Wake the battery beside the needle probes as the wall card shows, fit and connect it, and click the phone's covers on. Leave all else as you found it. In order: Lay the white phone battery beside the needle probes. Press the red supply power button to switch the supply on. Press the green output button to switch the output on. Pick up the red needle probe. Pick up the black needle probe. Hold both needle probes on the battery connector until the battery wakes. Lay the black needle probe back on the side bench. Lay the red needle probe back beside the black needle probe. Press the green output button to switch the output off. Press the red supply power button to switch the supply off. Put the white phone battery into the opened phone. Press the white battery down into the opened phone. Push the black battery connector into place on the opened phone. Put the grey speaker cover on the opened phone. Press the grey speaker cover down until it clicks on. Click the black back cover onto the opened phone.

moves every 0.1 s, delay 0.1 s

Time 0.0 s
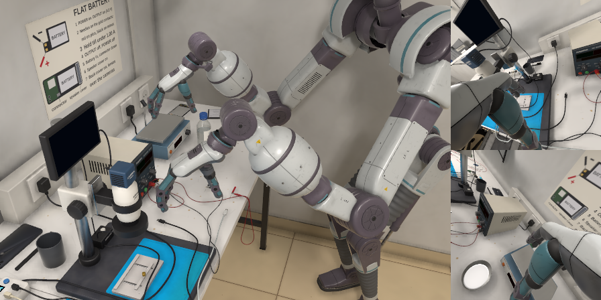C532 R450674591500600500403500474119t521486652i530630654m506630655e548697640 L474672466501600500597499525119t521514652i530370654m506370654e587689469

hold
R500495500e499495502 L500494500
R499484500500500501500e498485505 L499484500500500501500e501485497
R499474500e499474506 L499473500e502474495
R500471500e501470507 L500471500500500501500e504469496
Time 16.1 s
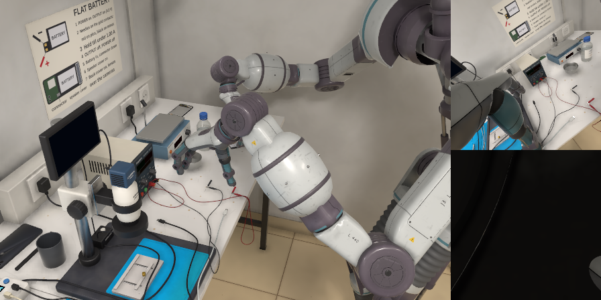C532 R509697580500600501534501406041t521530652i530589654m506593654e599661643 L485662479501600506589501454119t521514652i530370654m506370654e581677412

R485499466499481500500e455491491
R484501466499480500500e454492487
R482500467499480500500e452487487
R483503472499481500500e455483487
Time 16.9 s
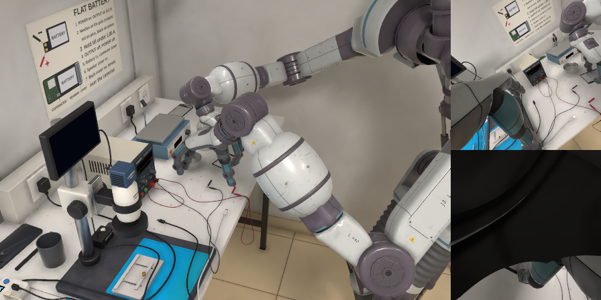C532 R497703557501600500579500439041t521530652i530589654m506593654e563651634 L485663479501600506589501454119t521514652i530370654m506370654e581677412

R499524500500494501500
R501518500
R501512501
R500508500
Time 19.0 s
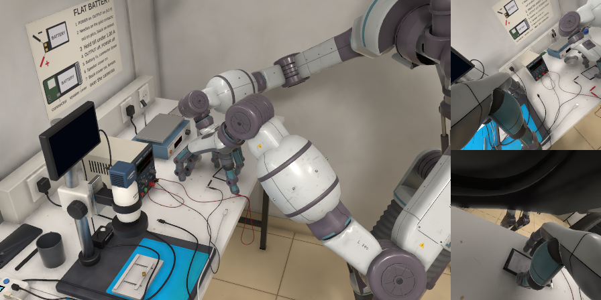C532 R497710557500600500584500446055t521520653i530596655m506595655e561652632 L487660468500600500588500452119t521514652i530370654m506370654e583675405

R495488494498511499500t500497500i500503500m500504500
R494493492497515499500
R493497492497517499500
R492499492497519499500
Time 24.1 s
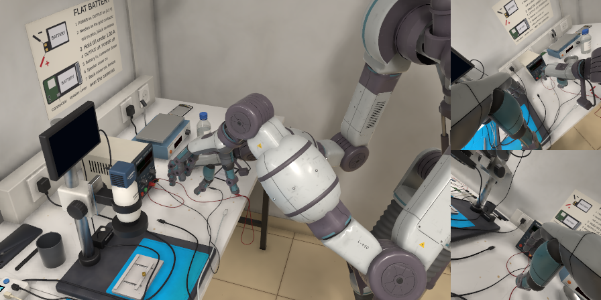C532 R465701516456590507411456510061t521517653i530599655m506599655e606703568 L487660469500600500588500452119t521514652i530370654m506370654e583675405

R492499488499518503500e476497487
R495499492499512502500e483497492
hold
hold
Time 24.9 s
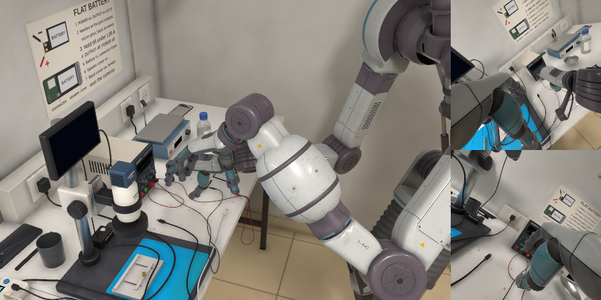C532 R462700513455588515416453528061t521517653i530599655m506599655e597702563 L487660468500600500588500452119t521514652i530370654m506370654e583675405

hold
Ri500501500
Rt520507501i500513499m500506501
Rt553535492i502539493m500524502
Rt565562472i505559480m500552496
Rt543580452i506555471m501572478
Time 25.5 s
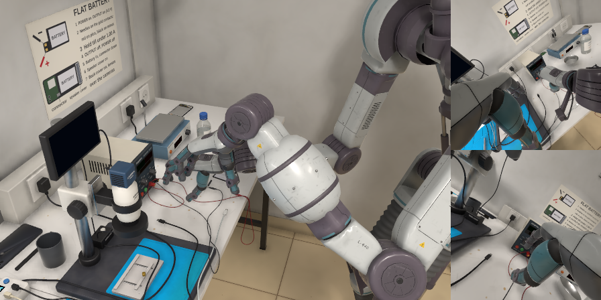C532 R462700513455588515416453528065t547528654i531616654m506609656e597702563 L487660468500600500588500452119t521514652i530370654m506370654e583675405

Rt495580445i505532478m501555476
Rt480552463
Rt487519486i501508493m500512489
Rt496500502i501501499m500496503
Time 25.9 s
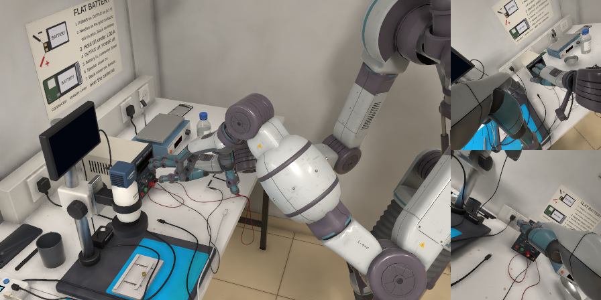C532 R462700513455588515416453529032t580624593i537671626m506682634e597702563 L487660468500600500588500452119t521514652i530370654m506370654e583675405

Rt497489514i503492508m500438525
Rt487481520i503474521m501379500
Rt475476519i502468522m501385447
Rt473482511m500436430
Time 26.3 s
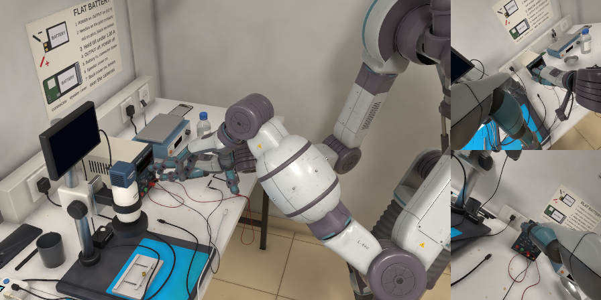C532 R462700513456588515416453528001t571615606i540662634m507612655e597702563 L487660468500600500588500452119t521514652i530370654m506370654e583675405

Rt484491503i500488506
Ri500495502m500499487
Rt499497501m500501493
R499502500m500501494
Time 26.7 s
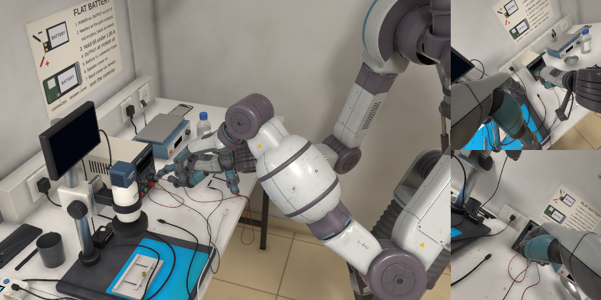C532 R462700513455588515416453528000t546599616i540638649m507549586e597702563 L487660468500600500588500452119t521514652i530370654m506370654e583675405

R496516501t499498501e491497516
R492531503t499499500e489496522
R489540505501501500500e495497514
R488538504e499499504
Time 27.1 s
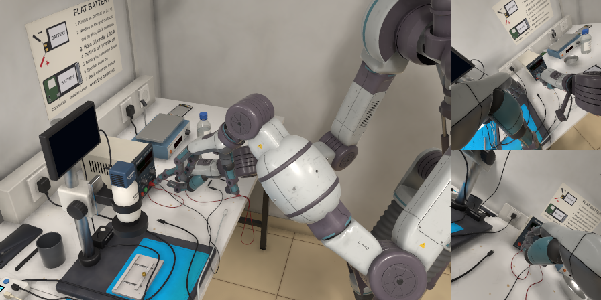C532 R461707513456588515416453528000t545596617i540637649m507550580e595701568 L487661468500600500588500452119t521514652i530370654m506370654e583675405

R485529505
R482519506
R481508506
R484503506
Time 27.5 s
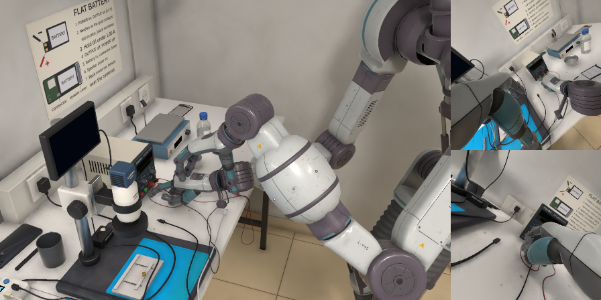C532 R454719515456588516417453529000t544596617i540637649m507550580e593701569 L487660468500600500588500452119t521514652i530370654m506370654e583675405

R487501505
R489499503
R492500502i500503499
R496500502i501507498
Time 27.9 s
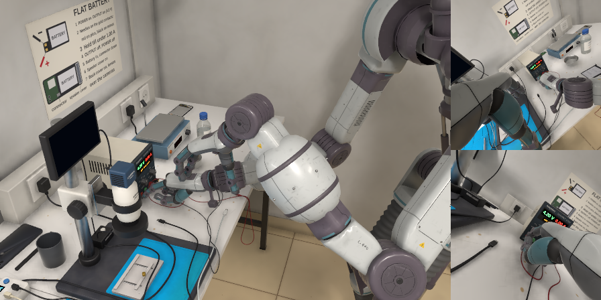C532 R449720517455588516417453528000t544596617i539630651m507550580e589700569 L487660468500600500588500452119t521514652i530370654m506370654e583675405

R504501500i501509497
R511501500i501510497
R513500506i501509497
R510498514i501507497e513502507
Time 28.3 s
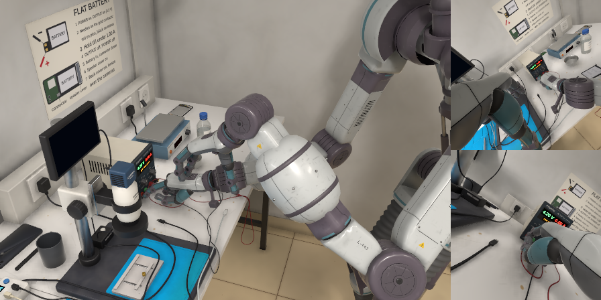C532 R450720517455588516417453528000t544596617i540634650m507550580e591700569 L486661468500600500588500452119t521514652i530370654m506370654e583675405

R504500515i500500499e509501505
R496500511i500497501
R491501507
R490501505i499498501
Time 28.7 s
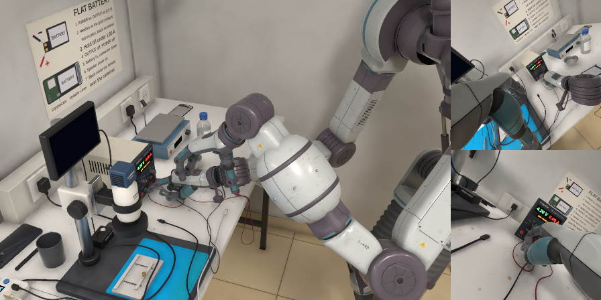C532 R452720522455588516417453528000t544596617i541637649m507550580e594701572 L487660468500600500588500452119t521514652i530370654m506370654e583675405

R492501504
R496500502i500505499
R505499499i501509498
R513497496
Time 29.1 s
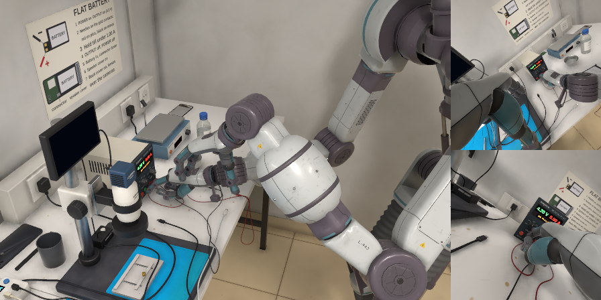C532 R450720523455588516417452528000t544596617i539628652m507550580e593700572 L487660468500600500588500452119t521514652i530370654m506370654e583675405

R517488494
R518479494i500504498
R519472498499500498500i500500499e504501502
R521469502498500495500i500499500e503500505
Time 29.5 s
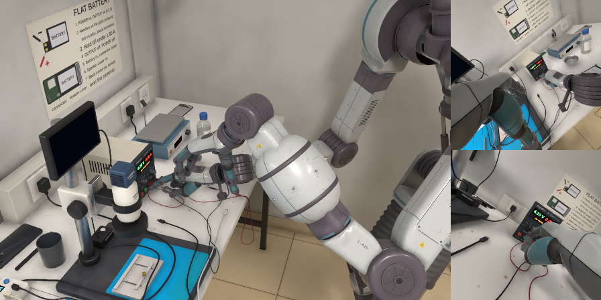C532 R457715521455588516417453529000t544596617i540637650m507550580e597701571 L486660468500600500588500452119t521514652i530370654m506370654e583675405

R528474510497500491500e507500507
R537481515496500487500e512500509
R543485518496500485500e514501510
R544484518496500484500e512501508
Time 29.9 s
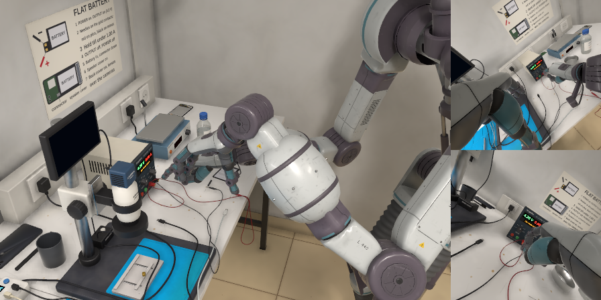C532 R469705524465593511412464530000t544596617i540636650m507550580e601701575 L486661468500600500588500452119t521514652i530370654m506370654e583675405

R543486517496500484500e510500506
R542486517496500484500e509500505
R543486518495500484500e508500504
R541487517496500485500
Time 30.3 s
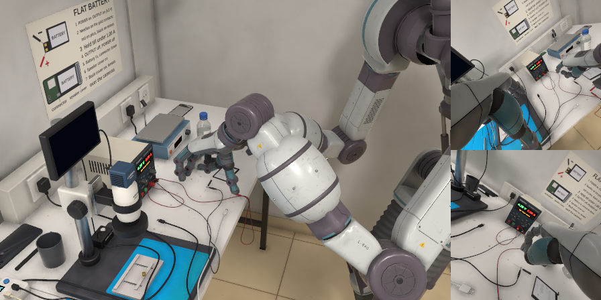C532 R488699531485599505406485532000t544596617i540636650m507550580e607701578 L487660468500600500588500452119t521514652i530370654m506370654e583675405

R526492510498500490500
R509496503499500495500
hold
R499501500
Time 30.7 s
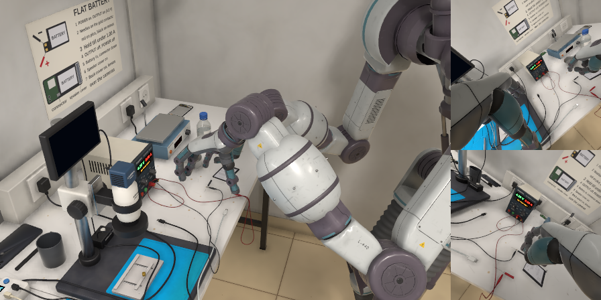C532 R500695535499600500405499532000t544596617i540636650m507550580e609702579 L487660468500600500588500452119t521514652i530370654m506370654e583675405

R500501500
hold
hold
hold
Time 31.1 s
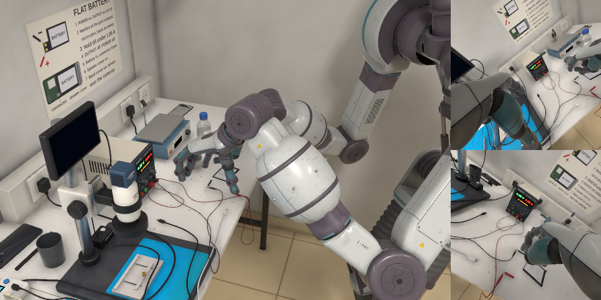C532 R500695535500600500405500532000t544596617i540636650m507550580e609702579 L487660468500600500588500452119t521514652i530370654m506370654e583675405

R500500500
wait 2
Rt500492510i497499501m500500501
Rt496466529i491497502m501501504
Rt489433537i489495503m501503509
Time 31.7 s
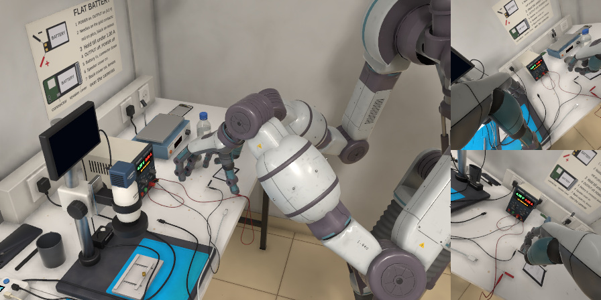C532 R500695535500600500405500532000t544591624i538636650m507550581e609702579 L487660468500600500588500452119t521514652i530370654m506370654e583675405

Rt480408524i488494503m501502508
Rt483432508i491495501m500503508
Rt488458495i494497500
Rt495482495m500502503
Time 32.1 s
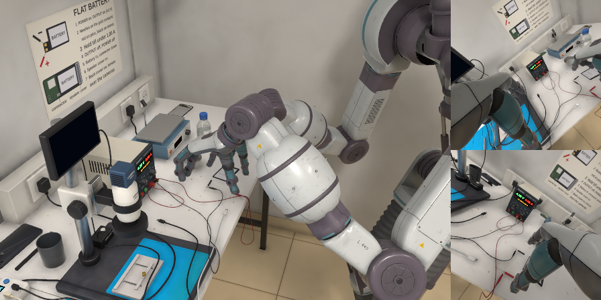C532 R500695535500600500405500532070t525499655i524627654m508553591e609702579 L487660468500600500588500452119t521514652i530370654m506370654e583675405

hold
Rt499496499
Li499500500m500502500
Li497500500m500524498
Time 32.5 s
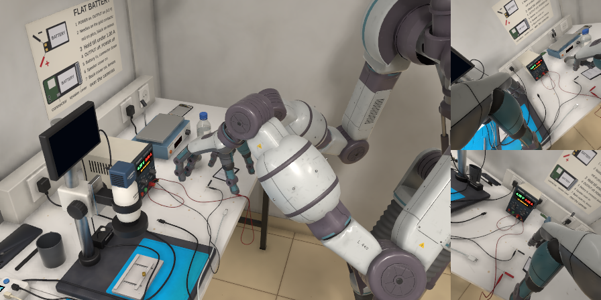C532 R500695535500600500405500532083t522486652i522624654m508554593e609702579 L487660468500600500588500452119t521514652i530370654m506370654e583675405

Li494500500m500554482
Li493500499m502565454
Lm503546449
Lm502519465
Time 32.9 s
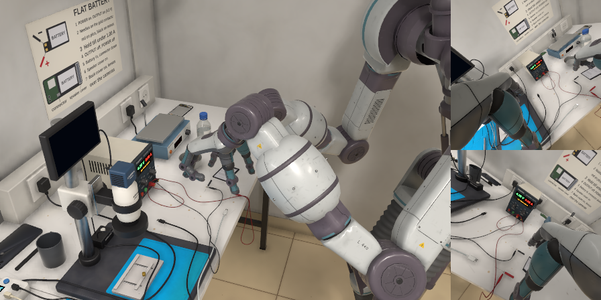C532 R500695535500600500405500532083t522486652i522624654m508554593e609702579 L487660468500600500588500452089t521514652i523373654m507436621e583675405

hold
Lm500501493
Lm500500495
Lm500500496
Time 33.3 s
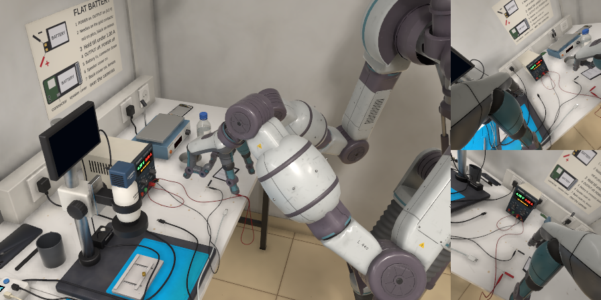C532 R500695535500600500405500532082t522486652i522624654m508554593e609702579 L487660468500600500588500452083t521514652i522374654m508446596e583675405

R501505499t500508501i499497500
R504516498t500511501i499494500
R506526496t500512501i500492500
R508529496t500511500i500495498
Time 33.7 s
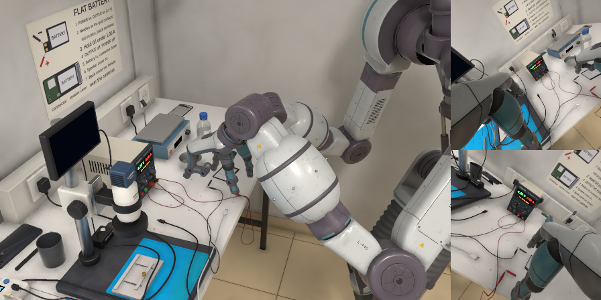C532 R501700535500600500405500532069t522496653i521616657m508554593e611702579 L486661468500600500588500452083t521514652i522374654m508446593e583675405

R507524497t500511500i500497498
R504514498t500511500i500496499
Rt500509498i500493500
Rt501510491i500491496
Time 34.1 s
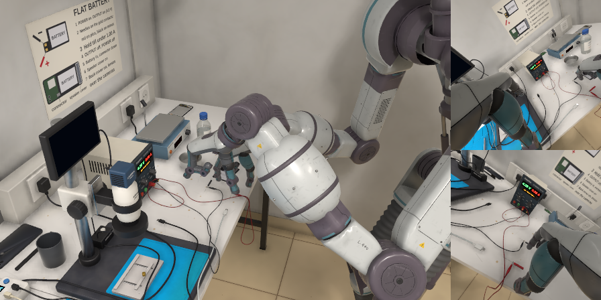C532 R503708533500600500405500532052t522509653i522610655m508554593e618702579 L487660468500600500588500452083t521514652i522374654m508446593e583675405

Rt502511484i501490490
Rt502509483i502491485
Rt501507489i502491485
Rt500507496i502491491
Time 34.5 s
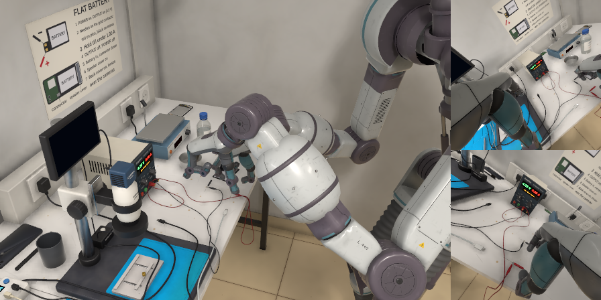C532 R503708533500600500405500532031t524523636i524595641m508554593e619702579 L487660468500600500588500452083t521514652i522374654m508446593e583675405

Rt500509499i502491497
Rt500509499i501494499
Rt500505500i500495500
Rt500501500i500495500
